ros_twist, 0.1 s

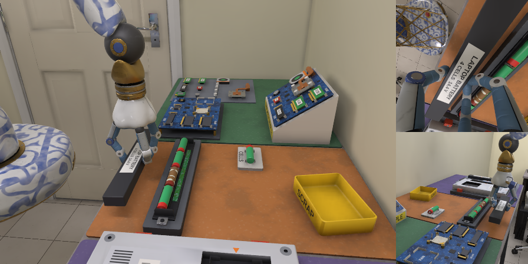R 380 -71 53, 1 0 -100, 92 -40 1, 29, tips 0 -35 146, 6 15 140, -5 15 140. Camera 339 -674 411, 25 86 -45, 96 -29 -2

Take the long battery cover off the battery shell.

twist: {linear: {x: -0.007, y: 0.008, z: -0.083}, angular: {x: 0.00, y: 0.00, z: 0.00}}
gripper: {position: 0.014}
thumb: {thumb_x: 0.000, thumb_y: 0.000, thumb_z: 0.000}
index: {index_x: 0.000, index_y: 0.000, index_z: 0.000}
middle: {middle_x: 0.000, middle_y: 0.000, middle_z: 0.000}
